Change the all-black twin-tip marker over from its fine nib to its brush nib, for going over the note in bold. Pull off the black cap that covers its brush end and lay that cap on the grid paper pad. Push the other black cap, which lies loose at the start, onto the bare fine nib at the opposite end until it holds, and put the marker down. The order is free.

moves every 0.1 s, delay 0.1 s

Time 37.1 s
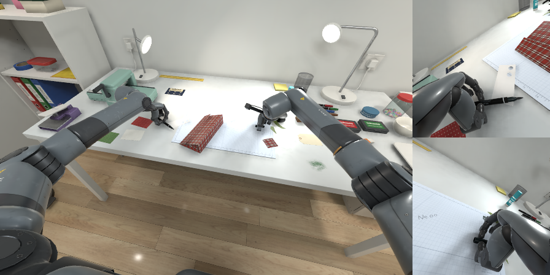C545 R560622397491599505545500589000t517533608i525555609m506545563r486543556e587570288 L445626406515599493466499406000t517465607i525446609m506455563r486458557e402573302

Rt500499500i500501500 Lt500501500i500499500
Rt500498500 Lt500501500i500499500
Rt500497500i500502500 Lt500502500i500498500
Rt500497500i500503500 Lt500502500i500498500
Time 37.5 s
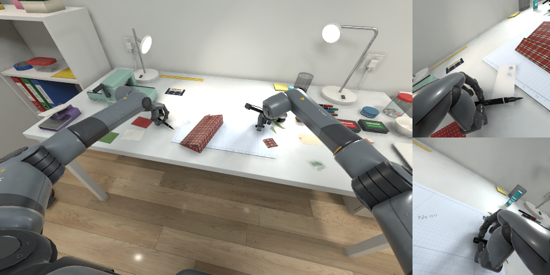C545 R560622397491599505545500589004t517531608i525557609m506545563r486543556e587570288 L445626406516599493466499406001t517467607i525444609m506455563r486458557e402572302

Rt500495500i501508500m500499502r500499502 Lt500506500i501493500m500500502r500501501
Rt500494500i501510500m500499506r500498506 Lt500510501i501488500m500501505r500501505
Rt500496500m500500507r500497506 Lt500507501i501491500m500502507r500502506
Rm500500506r500498506 Lt500502500m500501507r500501506
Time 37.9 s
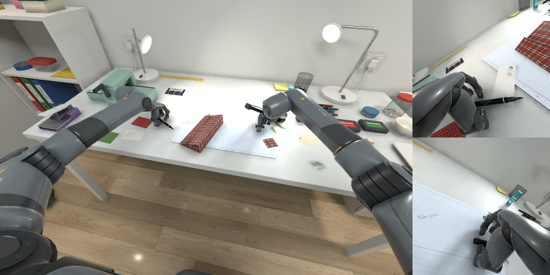C545 R560622397491599505545500589013t517525607i526566609m506544568r487541561e587570288 L445626406515599493466499406014t517475608i526434609m506456568r487459561e402573302

R500498500m500500506r500499505 L500498500t501499500m500500506r500501505
R500492500r500500504 L500492500
R500483499m500500503 L500484499r500500502
R502472498501500501500 L497474498501501498500
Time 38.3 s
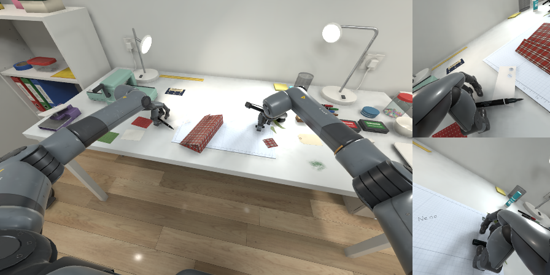C545 R559617397490599505545499589014t517525607i526567609m506544574r487540566e587568288 L445621406516598493466499406013t517475608i526433609m506456574r487460566e401571301

R505466496504500503500 L494467498501502495500m500500501
R509467492509499506500 L488468496502504490500
R513473487512498508500 L483473494503505486500
R515477486514497509500 L481478493503506485500
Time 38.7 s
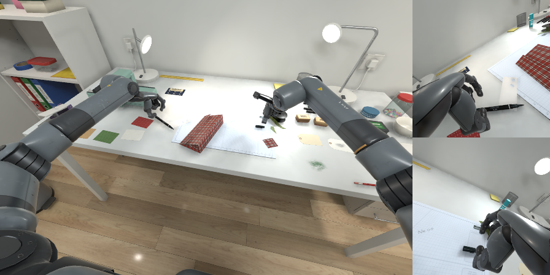C545 R564604393481596520543490590014t517525607i526567609m506544575r487540566e598567281 L440608404531595496461509408013t518475608i526433609m506457575r487460566e396568298

R515479486514497509500e529511466 L481479494503506484500
R516481486514497509500 L480480495503506484500
R515481486514497510500 L480481494502506485500
R514482487514498509500 L482482494502506485500
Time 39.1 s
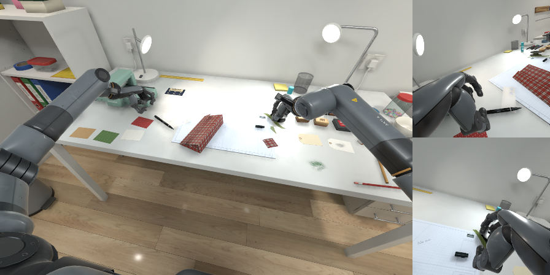C545 R569596388469588536542478588014t517525607i526567609m506544575r487540566e610571267 L433600402550587496457521412013t518475608i526433609m506457575r487460566e393569295

R513485489512498508500 L485485495503505487500
R510489492509498506500 L488489497502504490500
R507492494507499504500 L492492498501503493500
R503496497
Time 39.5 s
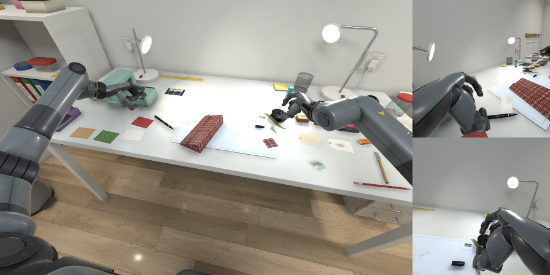C545 R574590385460578549542469585014t517525607i526567609m506544575r487540566e615572258 L428594400563577495455532416013t518475608i526433609m506457575r487460566e394570295

R501499499 L499499500500500499500
hold
hold
hold
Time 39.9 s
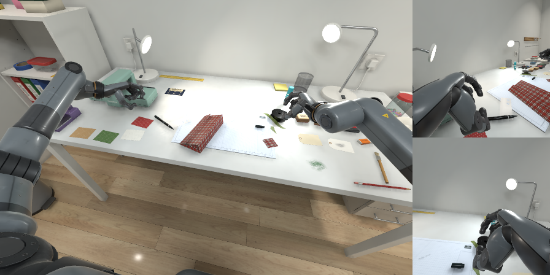C545 R574589385460578549542469585014t517525607i526567609m506544575r487540566e615572257 L428594400563577495455532416013t518475608i526433609m506457575r487460566e395570296

hold
hold
hold
hold
